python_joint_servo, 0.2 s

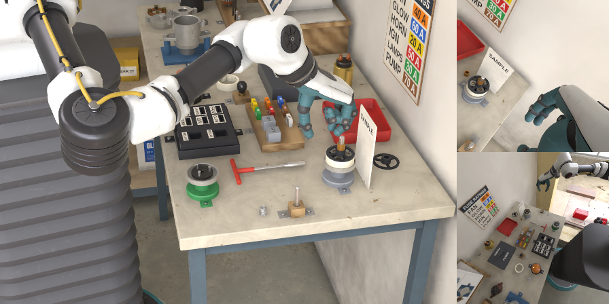R joints -2 72 123 53 -67 34, 442 -403 221, 0 0 -100, 100 0 0, 33, tips 15 21 124, 23 68 126, 6 71 126, -10 40 66, -21 39 60. Torso joints 425. Base. Camera -60 -1352 895, 27 78 -56, 94 -33 -1
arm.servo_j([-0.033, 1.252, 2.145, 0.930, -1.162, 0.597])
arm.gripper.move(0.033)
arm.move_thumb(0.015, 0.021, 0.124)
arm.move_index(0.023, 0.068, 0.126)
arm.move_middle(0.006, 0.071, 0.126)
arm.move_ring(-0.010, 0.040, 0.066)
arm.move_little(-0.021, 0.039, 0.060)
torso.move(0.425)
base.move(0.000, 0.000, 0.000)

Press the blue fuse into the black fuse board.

arm.servo_j([-0.019, 1.233, 2.147, 0.925, -1.184, 0.589])
arm.gripper.move(0.020)
arm.move_thumb(0.015, 0.031, 0.124)
arm.move_index(0.023, 0.063, 0.126)
arm.move_middle(0.006, 0.066, 0.126)
